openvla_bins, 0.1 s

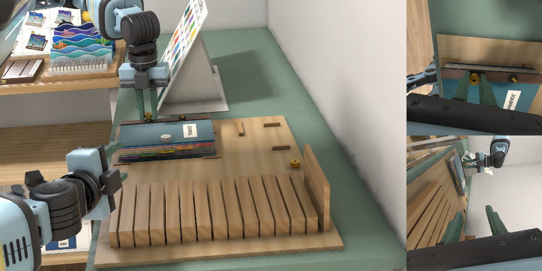R -150 46 1172, 31 -30 90, -14 -95 -27, 45. L -130 -52 1612, 6 92 38, 99 -2 -11, 19. Base. Camera 628, -5 -92 -38

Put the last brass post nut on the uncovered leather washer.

128 128 128 128 128 128 105 128 128 128 131 167 145 0 128 128 128
